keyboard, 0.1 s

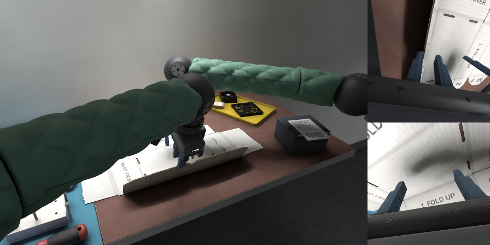R -1 446 658, 7 92 -38, 99 -2 13, 90. L -12 407 520, -13 95 28, -38 -31 87, 21. Base. Camera 1317, 0 50 86, 100 0 0

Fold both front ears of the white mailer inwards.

R> d21 r10 w8 i2 e4 l1 x20 L> a10 r1 s4 k1 e2 z40
